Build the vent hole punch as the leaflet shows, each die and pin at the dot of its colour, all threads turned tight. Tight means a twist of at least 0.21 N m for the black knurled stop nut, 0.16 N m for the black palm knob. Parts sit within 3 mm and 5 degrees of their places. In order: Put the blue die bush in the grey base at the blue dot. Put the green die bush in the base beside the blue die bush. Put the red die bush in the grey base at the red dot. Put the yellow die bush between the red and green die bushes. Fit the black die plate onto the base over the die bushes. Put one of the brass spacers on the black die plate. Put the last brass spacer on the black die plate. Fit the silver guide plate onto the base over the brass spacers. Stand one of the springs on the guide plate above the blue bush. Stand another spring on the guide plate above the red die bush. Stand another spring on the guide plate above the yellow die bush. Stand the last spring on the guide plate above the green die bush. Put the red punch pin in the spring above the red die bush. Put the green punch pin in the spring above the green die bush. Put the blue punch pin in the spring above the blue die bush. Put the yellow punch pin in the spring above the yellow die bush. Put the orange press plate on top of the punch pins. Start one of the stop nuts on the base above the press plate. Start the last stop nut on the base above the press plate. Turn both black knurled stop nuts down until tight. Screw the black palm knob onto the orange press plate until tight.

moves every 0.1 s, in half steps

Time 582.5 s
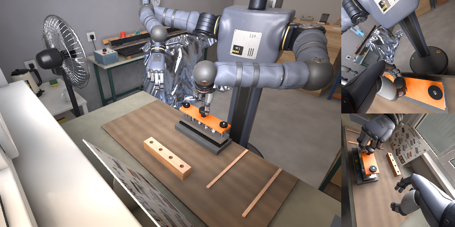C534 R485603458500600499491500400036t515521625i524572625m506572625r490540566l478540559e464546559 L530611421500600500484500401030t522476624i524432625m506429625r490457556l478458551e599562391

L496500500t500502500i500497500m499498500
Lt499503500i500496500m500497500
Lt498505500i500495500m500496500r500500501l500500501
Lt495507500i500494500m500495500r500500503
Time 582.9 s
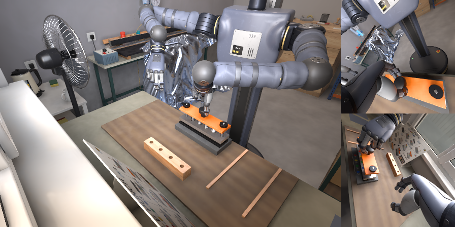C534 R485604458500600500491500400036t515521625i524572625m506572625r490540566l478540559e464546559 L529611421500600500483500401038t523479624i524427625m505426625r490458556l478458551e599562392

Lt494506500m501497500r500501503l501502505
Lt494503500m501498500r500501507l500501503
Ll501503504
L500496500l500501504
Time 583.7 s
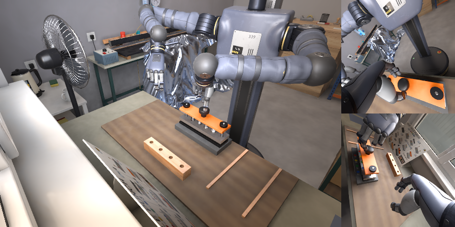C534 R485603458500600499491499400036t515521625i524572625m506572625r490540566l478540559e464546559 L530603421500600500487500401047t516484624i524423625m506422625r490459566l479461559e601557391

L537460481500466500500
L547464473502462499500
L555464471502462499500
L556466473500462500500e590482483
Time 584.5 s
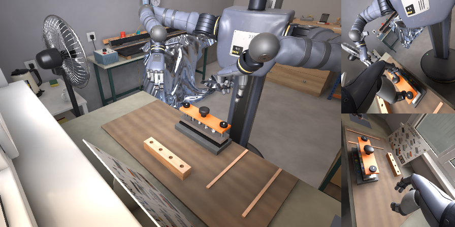C534 R485603458500600499491500400036t515521625i524572625m506572625r490540566l478540559e464547559 L551588410500600500542500409047t516484624i524423625m506422625r490459566l479461559e636550384

L546470476502468499500
L535476482502474499500
L520488490500486500500
R500500500
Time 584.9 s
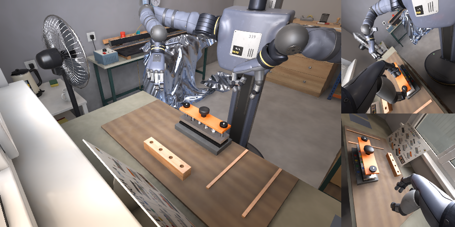C534 R485603458500600499491499400036t515521625i524572625m506572625r490540566l478540559e464547559 L559583406500600500558501419047t516484624i524423625m506422625r490459566l479461559e647549386

hold
hold
hold
hold
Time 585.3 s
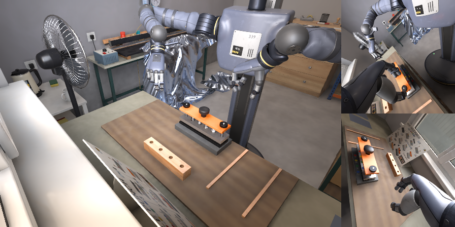C534 R485603458500600500491500400036t515521625i524572625m506572625r490540566l478540559e464546559 L558583406500600500558500419047t516484624i524423625m506422625r490459566l479461559e647549386

hold
hold
hold
hold
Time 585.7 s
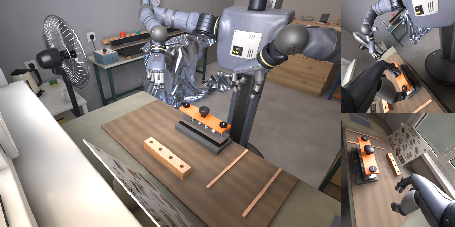C534 R485603458500600499491500400036t515521625i524572625m506572625r490540566l478540559e464546559 L558583406500600500558500418047t516484624i524423625m506422625r490459566l479461559e647549386

hold
hold
hold
hold
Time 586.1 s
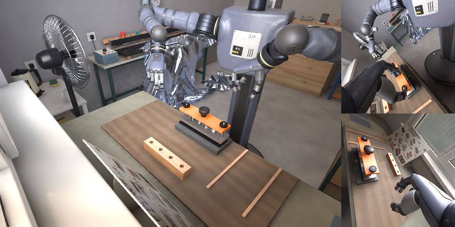C534 R485603458500600499491500400036t515521625i524572625m506572625r490540566l478540559e464546559 L558583406500600500558500418047t516484624i524423625m506422625r490459566l479461559e647549386

done
